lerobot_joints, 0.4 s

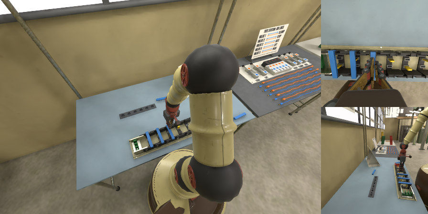R joints 27 -9 44 119 0 26 -17, 339 -158 928, 0 0 -100, -18 -98 0, 2. Torso joints 249. Base. Camera 30 148 1732, 48 -35 -81, -59 -81 0
{"j1.pos": 27.4, "j2.pos": -8.8, "j3.pos": 44.3, "j4.pos": 118.6, "j5.pos": 0.4, "j6.pos": 25.9, "j7.pos": -17.1, "grip.pos": 1, "t1.pos": 249.4, "forward.pos": 0.0, "left.pos": 0.0, "turn_left.pos": 0.0}

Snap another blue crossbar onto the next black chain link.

{"j1.pos": 27.4, "j2.pos": 4.1, "j3.pos": 40.5, "j4.pos": 102.5, "j5.pos": 0.0, "j6.pos": 32.9, "j7.pos": -44.6, "grip.pos": 29, "t1.pos": 249.4, "forward.pos": 0.1, "left.pos": 0.0, "turn_left.pos": 0.0}
